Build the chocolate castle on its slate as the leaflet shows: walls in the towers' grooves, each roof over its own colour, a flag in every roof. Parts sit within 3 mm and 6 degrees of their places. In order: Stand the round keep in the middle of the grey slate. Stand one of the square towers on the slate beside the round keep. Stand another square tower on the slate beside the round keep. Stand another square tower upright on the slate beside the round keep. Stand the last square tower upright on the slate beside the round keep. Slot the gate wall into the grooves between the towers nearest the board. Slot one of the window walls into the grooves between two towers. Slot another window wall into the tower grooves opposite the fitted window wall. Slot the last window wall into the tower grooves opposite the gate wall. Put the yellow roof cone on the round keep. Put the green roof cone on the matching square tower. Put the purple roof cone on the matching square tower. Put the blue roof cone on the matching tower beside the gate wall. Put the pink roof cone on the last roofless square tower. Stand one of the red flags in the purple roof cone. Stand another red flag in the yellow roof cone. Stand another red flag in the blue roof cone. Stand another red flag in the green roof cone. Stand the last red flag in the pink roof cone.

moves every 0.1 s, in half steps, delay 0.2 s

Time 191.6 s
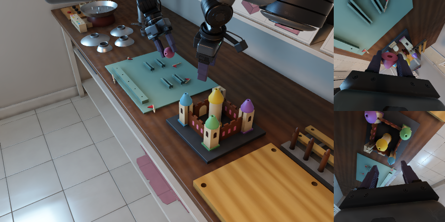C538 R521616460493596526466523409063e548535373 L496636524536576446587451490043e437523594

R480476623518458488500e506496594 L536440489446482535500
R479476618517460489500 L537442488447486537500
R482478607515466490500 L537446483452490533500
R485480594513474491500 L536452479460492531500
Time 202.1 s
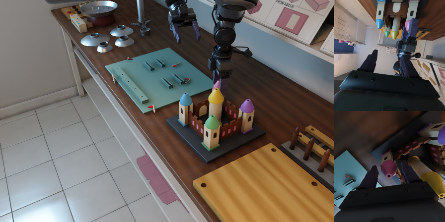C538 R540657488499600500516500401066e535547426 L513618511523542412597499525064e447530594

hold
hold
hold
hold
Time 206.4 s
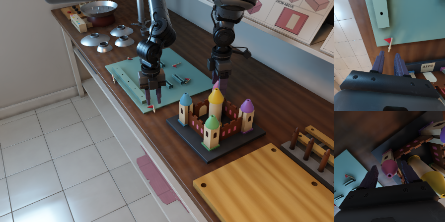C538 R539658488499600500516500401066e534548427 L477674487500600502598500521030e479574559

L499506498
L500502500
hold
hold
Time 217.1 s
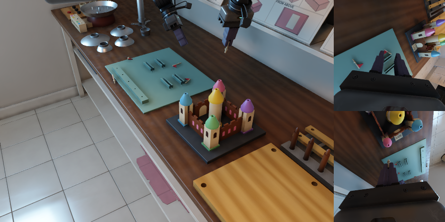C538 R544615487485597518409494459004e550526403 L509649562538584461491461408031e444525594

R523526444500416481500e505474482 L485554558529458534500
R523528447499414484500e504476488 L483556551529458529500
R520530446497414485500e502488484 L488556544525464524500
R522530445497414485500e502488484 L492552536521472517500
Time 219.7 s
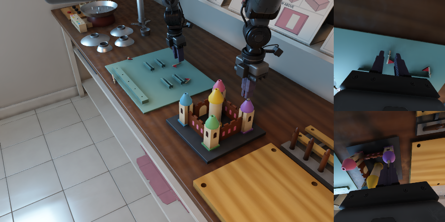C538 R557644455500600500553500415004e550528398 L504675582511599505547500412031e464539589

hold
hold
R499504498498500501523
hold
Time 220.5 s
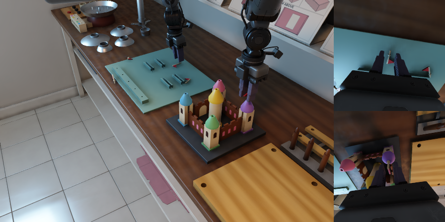C538 R557645455499600499553500415027e550528398 L504675581511599505547500412031e464539589

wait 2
L500506500501502502500
L502516499499504503500
L503524498498504504500
L503528501498504504500
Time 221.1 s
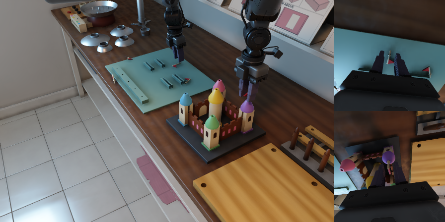C538 R557645455499600499553500415027e550528399 L504677581510599505546500411031e465540588

L503522501
L501512502
hold
hold
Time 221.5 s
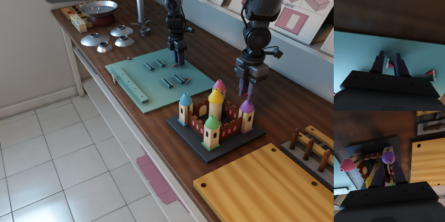C538 R557645455499600499553500415027e550528399 L504682581508600504544500410031e468544586

L500500500500500500477
hold
hold
hold
hold
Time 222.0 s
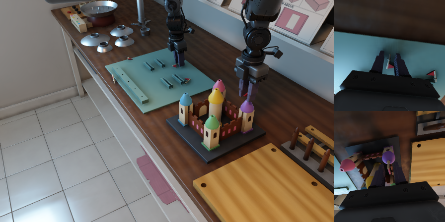C538 R557645455499600499553500415027e550528399 L504682582508600504544500410025e468544586

L500500500500500500497
hold
hold
R500490500 L500490500
R499476503500500500497 L501476497
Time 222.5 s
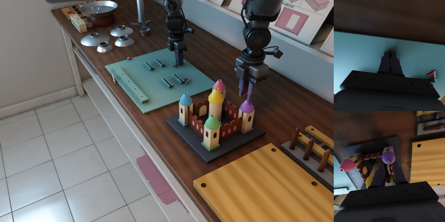C538 R557645455499600499553500415027e550528399 L504682581508600504544500410009e468544586

R497454507502496499500 L502456489493494500500
R490436511502490499500 L505440475485488503500
R478438529506466498500 L507430460473478506500
R463450546511440498500 L509426444462470508500
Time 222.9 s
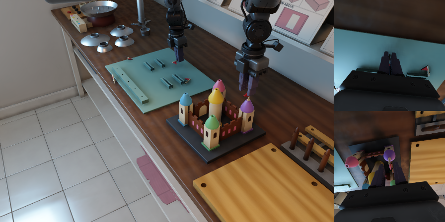C538 R556635456500600501556500417027e551522396 L505673579507600499548496412009e464538589

R451460556514426496500 L506426436455466512500
R448466560514420493500 L509426432453464516500
R449470562515416490500 L511426429454464521500
R449474562516416487500e493466538 L509426430455466522500
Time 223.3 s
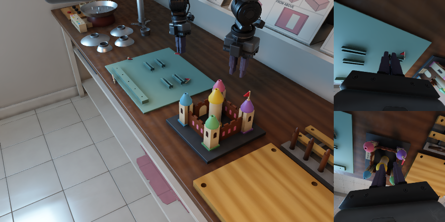C538 R545625469501599512593503464024e551514400 L507654564503594466572474435009e458531592

R448476560513416484500 L509428425454468525500e504488502
R447476561514418481500 L509430425455470529500
R449474564516418480500 L513430425456472531500
R449476562514418477500 L509432422457472533500
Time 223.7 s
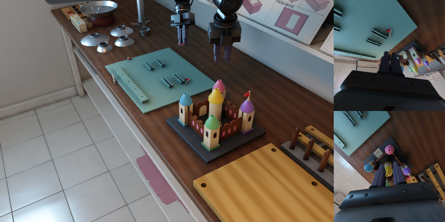C538 R535620482502597522598493519024e550506409 L509640550498580440588473460009e458528593

R448476563512418475500 L507434424458476534500
R449476564513420472500 L507440426461480535500
R450476559513426472500e485490536 L506450429466486532500
R454476554513432472500e488502529 L504462433471490526500
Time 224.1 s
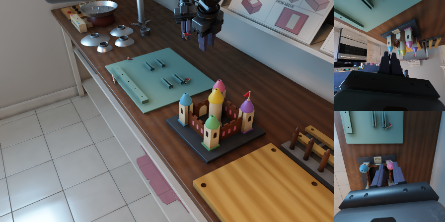C538 R522614497503594535559470575024e546500420 L511624531493554416599491486009e459530592

R461478547509450477500e491506523 L504480440482492516500
R467480541505468485500e493512519 L499496448491496508500
R477488527503484493500 L496508457
R488492515501494497500 L498512468
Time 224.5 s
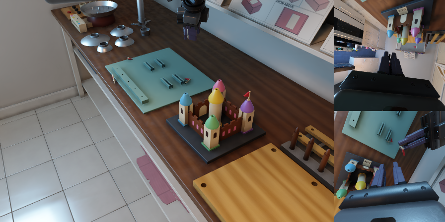C538 R514610506504591541528459587024e543502425 L512621520492543410600501491009e461533591

R494496506 L500510478
L500506488
hold
hold
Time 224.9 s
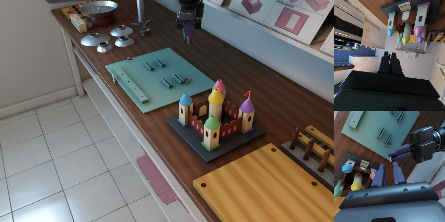C538 R513609508504591542525459588024e543502427 L511623514492543410600501491009e462535590

hold
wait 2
R501504504502496499500
R503508508501492497500
R503518512501488497500e503526501
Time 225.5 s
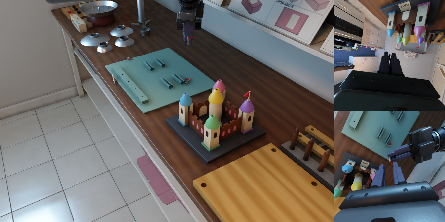C538 R513609508504591542523458588024e543502427 L511623514492543410600500491009e462535590

R503528515501486497500e504542499
R501532516501490497500e501540504 L499500498
R501530516
R502520511
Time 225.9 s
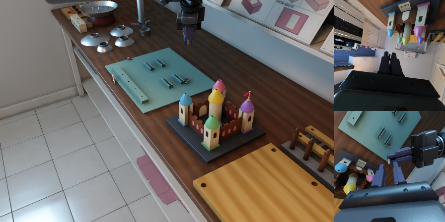C538 R513615511502590543515458589024e543509428 L511623514492543410600500491009e462535590

R501510504
hold
R498502501
R500500500500500500476
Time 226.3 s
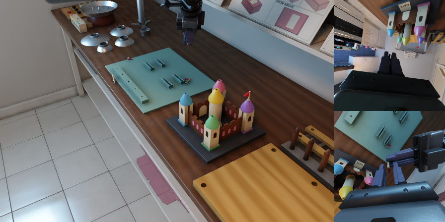C538 R514618513502590543515457589024e542511429 L511623514492543410600500491009e462535590

R500500500
hold
hold
hold
hold
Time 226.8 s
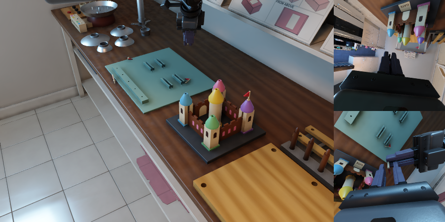C538 R514618513502590543515457589013e542511429 L511623514492543410600500491009e462535590

hold
hold
hold
hold
L500502500500500500521
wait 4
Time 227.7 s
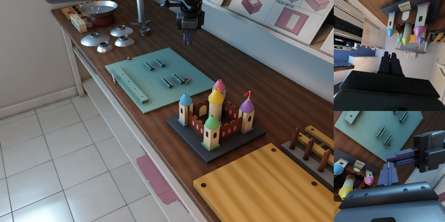C538 R514618513502591542514458589004e542511429 L511623514492543410600500491009e462535590

hold
hold
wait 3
R499492496
R501480490
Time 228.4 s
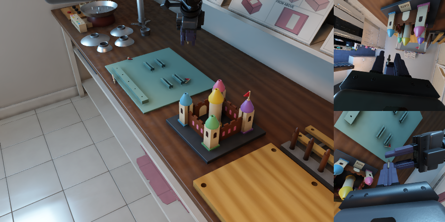C538 R514618513502590543515457589004e542511429 L511623514492543410600500491030e462535590

R500460478500502500500
R500448467498506504500
R508458454494528513500
R516480444491552523500
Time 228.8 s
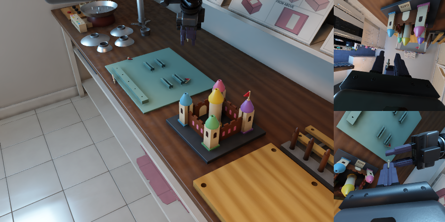C538 R513611509502590543516457589004e544505425 L511623514492543410600500491030e462535590

R518496440488566529500
R519506442486574530500
R521512444487578528500
R521516444486580526500
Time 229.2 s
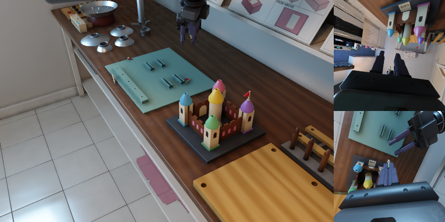C538 R517607497501594535557470577004e548507414 L511623514492543410600500491030e462535590

R522520443485580524500
R522520445485580521500
R521522448486580519500
R521524448487580516500
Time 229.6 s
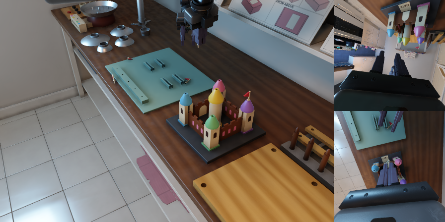C538 R522611485501597524595491531004e550513407 L511623514492543410600500491030e462535590

R521526448487582513500e501524480
R521530451486582511500e500522486
R521532451485582510500
R518534455486580507500
